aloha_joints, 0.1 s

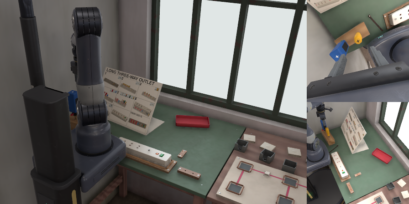R joints -48 -1 112 0 69 58, 234 197 273, -1 0 -100, -17 -99 0, 64. Torso joints 576. Base. Camera -794 -747 882, 78 43 -45, 49 -87 3
[-0.840, -0.024, 1.961, 0.008, 1.213, 1.004, 0.59, 0.576, 0.000, 0.000, 0.000]

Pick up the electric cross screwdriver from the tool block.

[-0.936, 0.064, 1.825, 0.007, 1.262, 0.952, 0.59, 0.576, 0.000, 0.000, 0.000]
